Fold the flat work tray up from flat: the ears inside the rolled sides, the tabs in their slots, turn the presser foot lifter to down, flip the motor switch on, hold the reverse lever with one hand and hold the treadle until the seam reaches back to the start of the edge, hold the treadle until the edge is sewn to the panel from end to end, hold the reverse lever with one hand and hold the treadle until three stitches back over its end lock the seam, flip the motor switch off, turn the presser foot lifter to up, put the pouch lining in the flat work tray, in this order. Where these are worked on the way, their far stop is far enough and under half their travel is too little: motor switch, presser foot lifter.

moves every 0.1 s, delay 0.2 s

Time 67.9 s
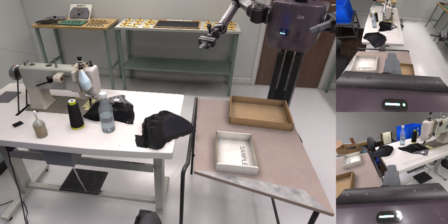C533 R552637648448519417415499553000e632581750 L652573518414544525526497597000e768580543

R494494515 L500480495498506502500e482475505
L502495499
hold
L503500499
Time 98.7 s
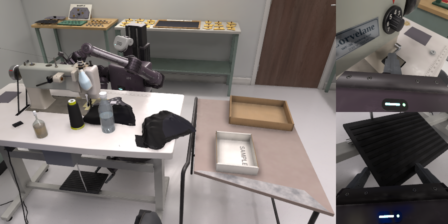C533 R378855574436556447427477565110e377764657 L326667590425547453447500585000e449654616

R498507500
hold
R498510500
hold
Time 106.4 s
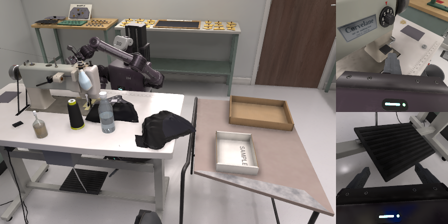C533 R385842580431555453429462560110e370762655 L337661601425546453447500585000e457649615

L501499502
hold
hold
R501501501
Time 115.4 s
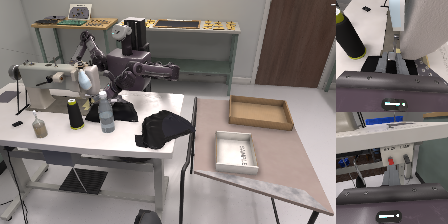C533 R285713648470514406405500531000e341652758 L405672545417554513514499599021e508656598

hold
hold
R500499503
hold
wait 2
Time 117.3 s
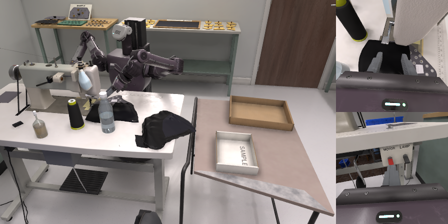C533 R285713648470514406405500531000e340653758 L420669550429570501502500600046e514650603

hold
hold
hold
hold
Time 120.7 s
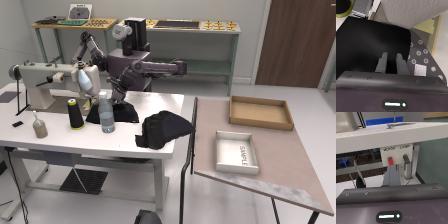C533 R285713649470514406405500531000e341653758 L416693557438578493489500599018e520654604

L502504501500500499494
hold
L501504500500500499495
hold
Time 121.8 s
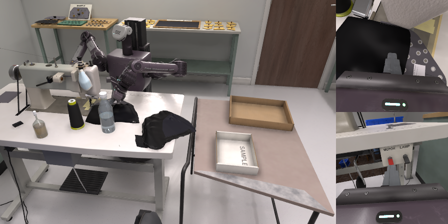C533 R285713649470514406405500531000e341653758 L416693556438578492489501599000e519654604

L501495502500500500540
L501498501500500500540
L500500500500500500540
L501500500500500500528
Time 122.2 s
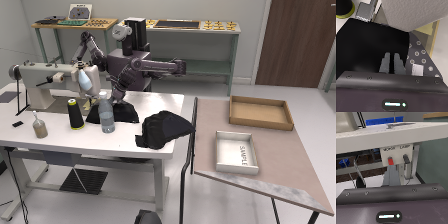C533 R285713648470514406405500531000e341653758 L416690557439579493488500599018e519653604

hold
hold
hold
L501503501
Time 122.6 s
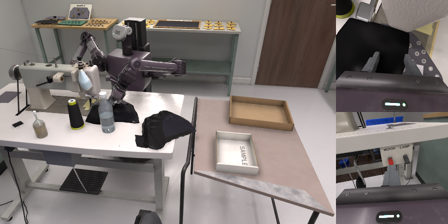C533 R285713648470514406405500531000e341653758 L416690556439579493488500599060e518653604

L501507501
L501510500
L500510500
L501508501500500500500
hold
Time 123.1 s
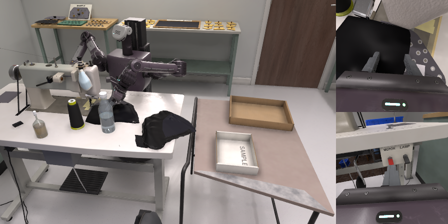C533 R285713648470514406405500531000e341653758 L416693556439579493489500599060e519654604

hold
hold
L501508501501500499490
L501508501501500499490
L501508501500500498490
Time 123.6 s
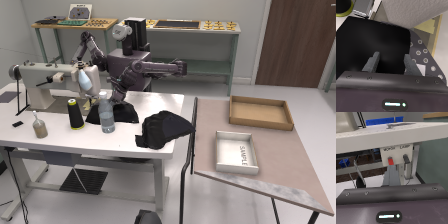C533 R285713649470514406405500531000e340653758 L416693556438578493489500599060e520655604

hold
L501508500501500499490
L501508500501500499490
L501508500500500499490
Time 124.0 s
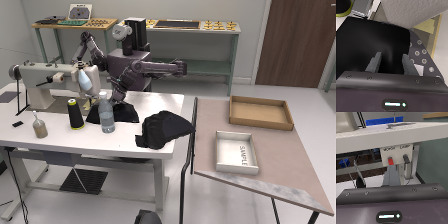C533 R285713649470514406405500531000e340653758 L416693557438578493489501599051e520655604

hold
hold
L501508500501499498490
L502508500501499498490
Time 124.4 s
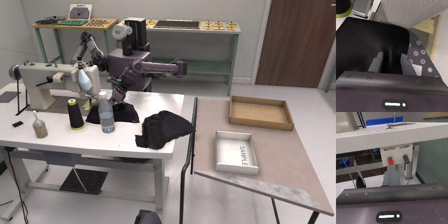C533 R285713649470514406405500531000e340653758 L416693557437578493489501599042e520655604

L502508500500500498490
L501508500500500499490
L501508500500500499490
L502508500501500498490
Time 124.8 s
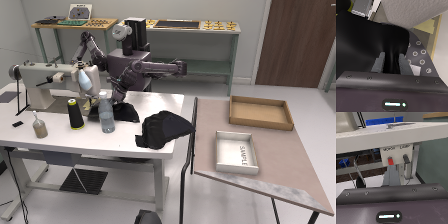C533 R285713649470514406405500531000e340653758 L416693557438578493489501599033e520655604

L502508500501500498490e499497500
L501508500501499499490
L501508501501499499492
L502508501501500498492
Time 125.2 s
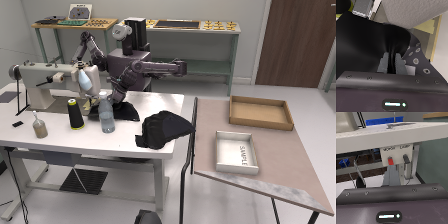C533 R285713649470514406405500531000e340652758 L416693556437578493489500599015e520654604

hold
hold
hold
hold
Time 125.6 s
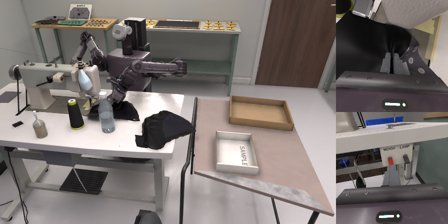C533 R285713649470514406405500531000e340653758 L416693556438578493489501599007e520654604

hold
hold
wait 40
L507493500500500499500
L515477500500500501500
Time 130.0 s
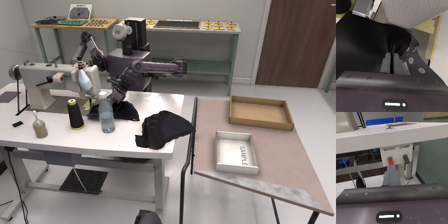C533 R285713649470514406405500531000e340652758 L416693556438578492489501599007e520654604

L528462502500499504500
L540455504499498507500
L542450504499495510500
L537448502499492511500
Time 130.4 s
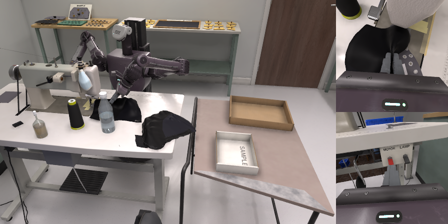C533 R285713648470514406405500531000e340652758 L424681557435575492488500599006e524653608

L534445500498488511500
L533444498497485511500e518502520
L536445497496483512500e517503520
L537451496495484511500
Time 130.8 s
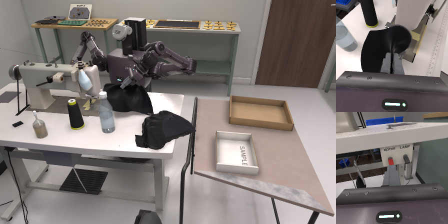C533 R285713648470514406405500531000e340653758 L442655557425561476470500595006e537656619

L524470498497490507500
L508490499
hold
hold
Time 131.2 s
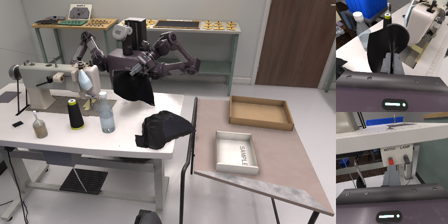C533 R285713649470514406405500531000e341653758 L453641556423552462456500590006e541657623

hold
hold
L501499502
hold
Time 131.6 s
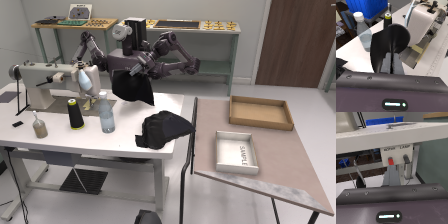C533 R285713648470514406405500531000e341653758 L453641556423552462456500590006e541657623

L501499502
hold
hold
hold
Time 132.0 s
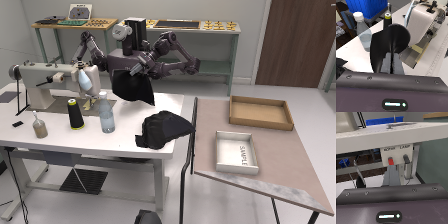C533 R285713648470514406405500531000e341653758 L453641556423552462456500590006e541657624

L520480496497492505500
L541461491494483510500
L555463488492479512500
L560478485492477510500
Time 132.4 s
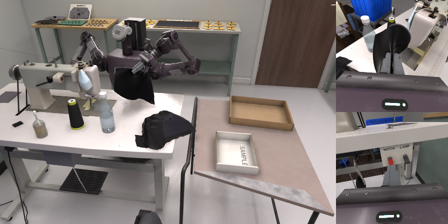C533 R285713648470514406405500531000e341653758 L461633554425544450445500583006e543659626

L564491482493475507500
L565498481494474505500
L566502480494474504500
L566503480494474503500
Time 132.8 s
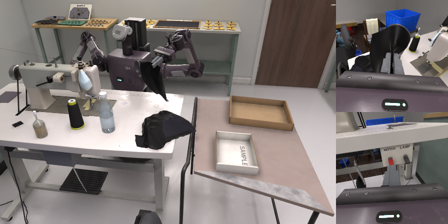C533 R285713648470514406405500531000e340653758 L485627547441531425421500562006e548666631

L567503479494474502500
L567504479495474501500
L567505480496473501500
L567504481496472501500
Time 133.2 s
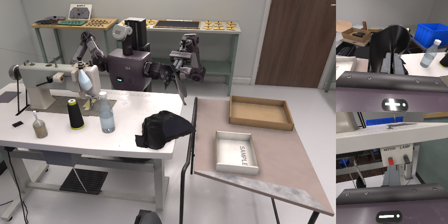C533 R285713648470514406405500531000e340653758 L515629538473521406404500527006e552675635

L567505484497472500500
L566505486498472499500
L564505491499472499500
L563506496500472500500
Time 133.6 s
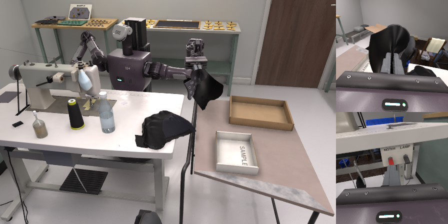C533 R285713648470514406405500531000e340653758 L548632530519516403402500481006e553679637

L562506503502472501500
L561507509504472502500
L559507515506473504500
L558508520506473506500e494481489
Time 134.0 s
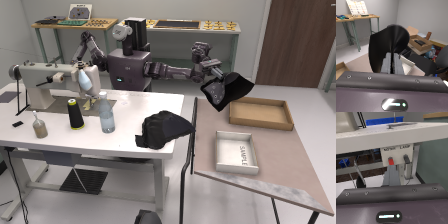C533 R285713648470514406405500531000e340653758 L576635531556520420418500442006e552677635

L557508525506474507500e494479491
L556507530506474508500
L554509533507475510500
L552508535506475511500
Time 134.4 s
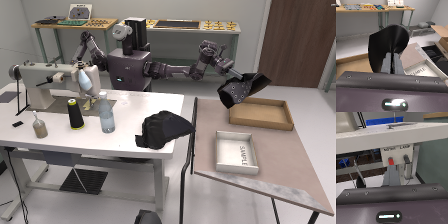C533 R285713648470514406405500531000e340653758 L602639541580534450447500415006e549669631

L550508537505476512500
L545508536504478513500
L527504524502486508500
hold
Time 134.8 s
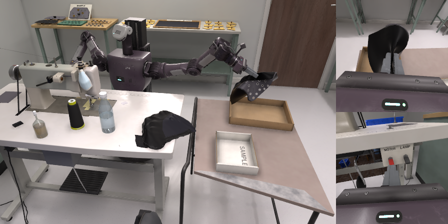C533 R285713648470514406405500531000e340652758 L622643555584550479476500403006e545661628

hold
hold
hold
hold
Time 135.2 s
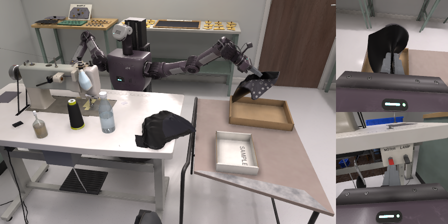C533 R285713648470514406405500531000e340652758 L626644559583554487484500401006e542656626

L499498501
hold
L499497501
hold
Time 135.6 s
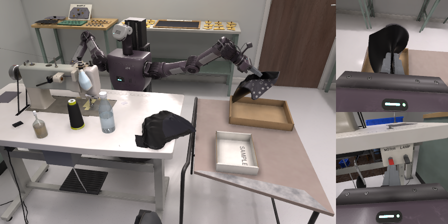C533 R285713648470514406405500531000e340652758 L626644559583554487484500401006e542656626

hold
hold
hold
hold
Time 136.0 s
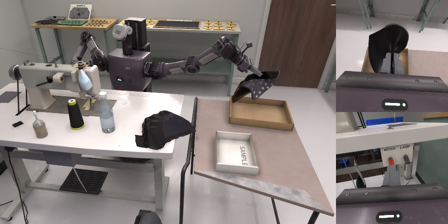C533 R285713648470514406405500531000e340652758 L626644558583554486484500401006e542656626

hold
hold
hold
hold
L499499501
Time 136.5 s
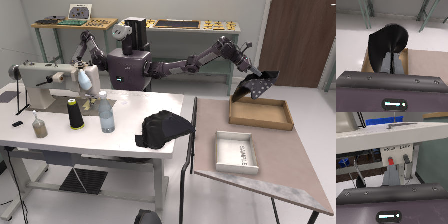C533 R285713648470514406405500531000e340652758 L626644558583554486484500401006e542656626

hold
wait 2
L500501500500499500500
L499514496500498502500
L498529490500497503500
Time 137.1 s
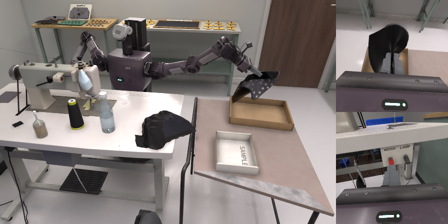C533 R285713648470514406405500531000e340652758 L626644558583554487484500401006e542656626

L501537489501497503500
L503537491501497503500
L505536493500497503500
L507536495500498502500
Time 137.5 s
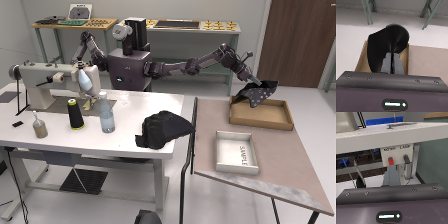C533 R285713648470514406405500531000e340652758 L626657554581558491488501401006e542659624

L511534498500499502500
L516532500
L522528503
L526525506
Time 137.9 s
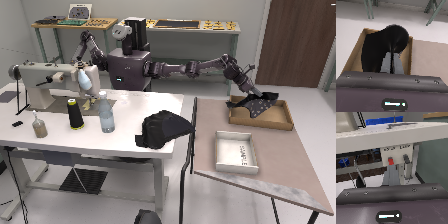C533 R285713648470514406405500531000e340652758 L632675552579560493491501400006e543665622

L524526507
L519529509500500501500
L511533510500500503500
L504535509500500504500
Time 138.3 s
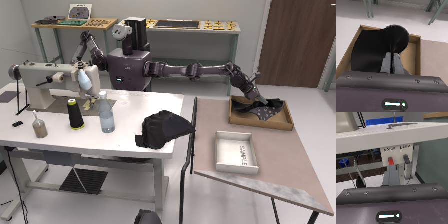C533 R285713648470514406405500531000e340652758 L641686554579561494491501400006e543667622

L500531507500500504500
L498525505500500504500
L497518504
L497513503500500502500
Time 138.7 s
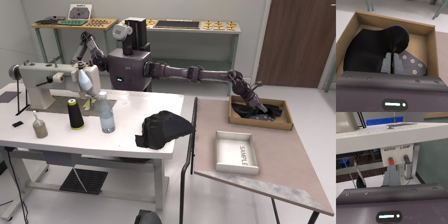C533 R285713648470514406405500531000e340652758 L643701557575566494491500400006e546673624

L498507502
hold
hold
hold
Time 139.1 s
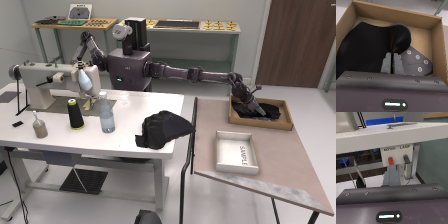C533 R285713648470514406405500531000e340652758 L642705558574567494491500400006e546674625

hold
L500499501500500500500
hold
hold
hold
L500500501500500500539
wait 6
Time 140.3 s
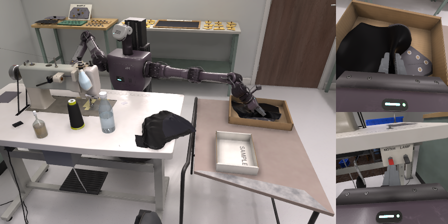C533 R285713648470514406405500531000e340652758 L642705557575566493491500400027e546674625

hold
L499495501
L495479503
L491461505
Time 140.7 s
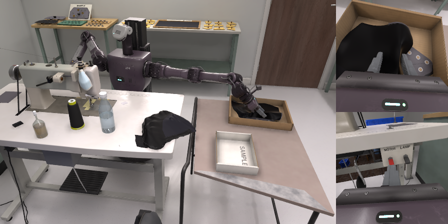C533 R285713648470514406405500531000e340652758 L642705558574566493491500400045e546674625

L488452506
L485452506
L482454507
L481455509
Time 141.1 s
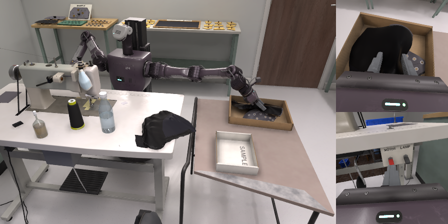C533 R285713648470514406405500531000e340652758 L639691559574567493491500400045e547672627

L481455510
L481458509
L488474505
L496491502
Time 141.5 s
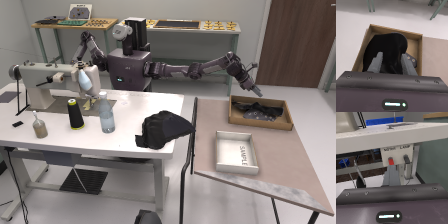C533 R285713648470514406405500531000e340652758 L630669563574566493491500400045e546666627

hold
hold
L508510496500501500523
L516521491500502501500e500502499
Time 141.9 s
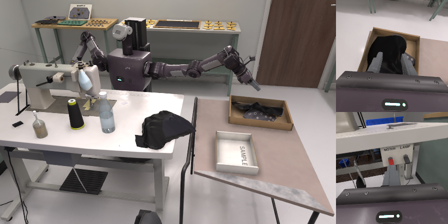C533 R285713648470514406405500531000e340652758 L628665564574566493491500400045e545664627

L519527490500502501500e499502498
L518525490500503500500e499504497
L516527492500503499500e500506497
L514528493499503499500e500505498
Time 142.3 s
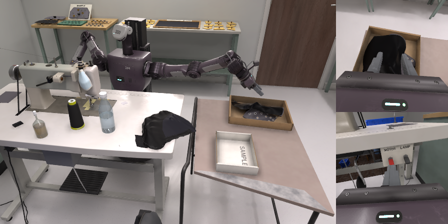C533 R285713648470514406405500531000e340652758 L634673560574567492489500401046e545665626

L511530494499503500500e501508498
L509531495e502511498
L507532498500502500500e503512501
L505529499500503500500e504511503
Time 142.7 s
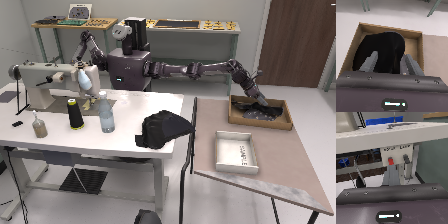C533 R285713648470514406405500531000e340652758 L641688556573567489485500401068e545669624

L502517500e503508502
hold
hold
L499498501500500500490
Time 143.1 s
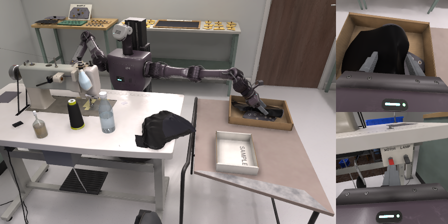C533 R285713648470514406405500531000e340653758 L643698556573567487482500402068e546672625

L500499501500500500490
L500499501500500500490
hold
L499498501500500500490
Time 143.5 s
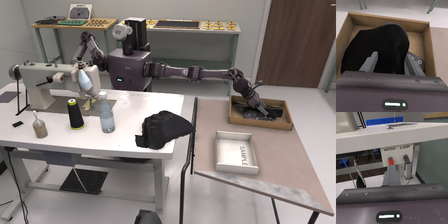C533 R285713648470514406405500531000e340653758 L643698556573567487482501402068e546672625

L499499501500500500490
L499499501499500500490
L499499501499500500490
L500498501500500500490
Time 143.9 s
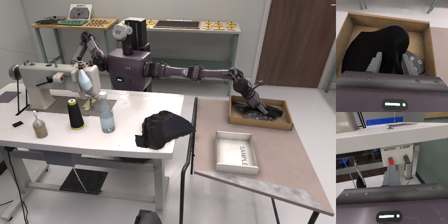C533 R285713648470514406405500531000e340653758 L643698556573567487482501402048e546672625

L500498501500500500490
L499498501500500500490
L499499501500500500490
L499499500500500500490
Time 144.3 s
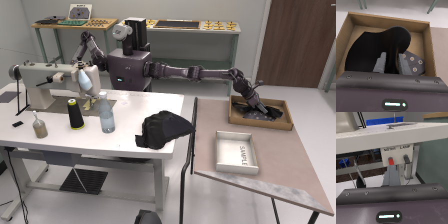C533 R285713648470514406405500531000e340653758 L643698556573567487482500402023e546672625

L500499501500500500491
L500498501500500500494
L500499501500500500495
hold
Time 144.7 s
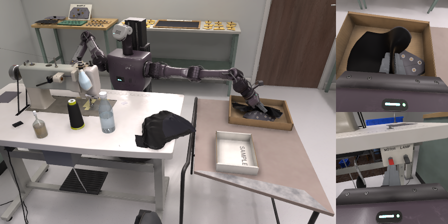C533 R285713648470514406405500531000e340653758 L643698555573567487482501402010e546672625

hold
L499498501
L499498501499500500490
hold
hold
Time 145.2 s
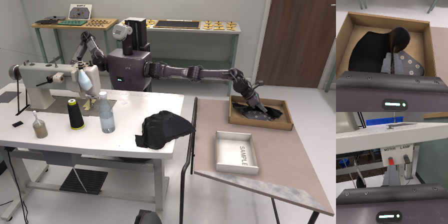C533 R285713648470514406405500531000e340653758 L643698555573567487482501402005e546672625

hold
hold
L499483500493499500500
L499467500486498501500
L499461500484499502500
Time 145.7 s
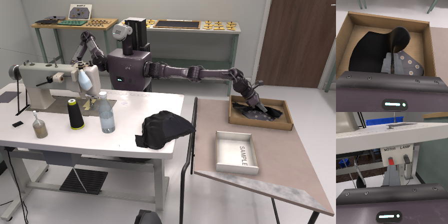C533 R285713648470514406405500531000e340653758 L642696555573567485483496402005e547672627

L499461496484499501500
L498462490484499501500
L496464484485499501500
L494470478488499500500
